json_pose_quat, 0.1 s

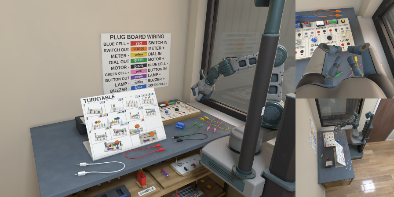R 492 -102 176, 63 -16 -76, -66 -63 -42, 30, tips 0 -24 158, 25 0 157, 0 25 157, -25 0 157. Base. Camera -468 866 610, 81 -49 -33, -51 -86 2
{"arm": {"position": [0.492, -0.102, 0.176], "rotation": [0.078, -0.836, 0.425, -0.339], "gripper": 0.030, "thumb": [0.000, -0.024, 0.158], "index": [0.025, 0.000, 0.157], "middle": [0.000, 0.025, 0.157], "ring": [-0.025, 0.000, 0.157]}, "base": [0.000, 0.000, 0.000]}

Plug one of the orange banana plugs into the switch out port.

{"arm": {"position": [0.552, -0.102, 0.168], "rotation": [0.040, -0.818, 0.463, -0.339], "thumb": [0.000, -0.025, 0.158], "index": [0.025, 0.000, 0.158], "middle": [0.000, 0.025, 0.158]}}
